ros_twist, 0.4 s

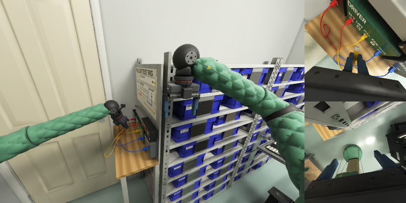R 510 -189 1268, 0 0 -100, 0 -100 0, 110. L 808 73 1033, 34 -29 -90, -66 -75 0, 14. Camera 156 -16 1457, 93 -15 -34, -16 -99 0

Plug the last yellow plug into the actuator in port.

right_twist: {linear: {x: 0.000, y: 0.000, z: 0.000}, angular: {x: 0.00, y: 0.00, z: 0.00}}
right_gripper: {position: 0.110}
left_twist: {linear: {x: -0.217, y: -0.094, z: 0.090}, angular: {x: 0.01, y: -0.01, z: -0.86}}
left_gripper: {position: 0.000}
